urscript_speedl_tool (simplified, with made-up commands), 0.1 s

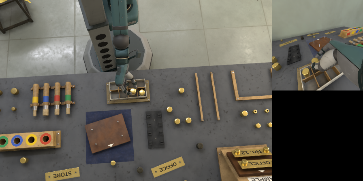R -11 1126 318, 54 72 -44, -63 0 -77, 12, tips 15 28 124, 15 66 125, 7 45 64. Base. Camera 1207, 1 96 27, 100 -1 0

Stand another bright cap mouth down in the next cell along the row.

speedl(in_tool([-0.052, -0.006, 0.042, 0.00, 0.00, 0.00]), a=5)
rq_move(255)
set_thumb([0.000, 0.000, 0.000])
set_index([0.000, 0.000, 0.000])
set_middle([0.000, 0.000, 0.000])
set_base([0.000, 0.000, 0.00])
